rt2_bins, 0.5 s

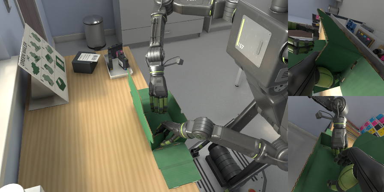R 433 -44 897, 3 7 -100, 20 98 7, 54, tips 15 12 124, 21 81 125, 4 81 125, -12 82 122, -27 84 109. L 477 86 822, 61 0 -79, -1 100 0, 0, tips 17 -41 124, 22 -55 127, 4 -52 124, -13 -48 121, -27 -48 109. Base. Camera 723 672 1641, -21 -72 -66, -96 29 -1

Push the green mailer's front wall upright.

0 108 125 152 153 122 79 112 128 128 128 128 128 128 128 128 128 128 128 128 128 128 128 128 128 128 128 128 128 255 128 128 128 128 128 128 128 128 128 128 128 128 128 128 128 128 128 128
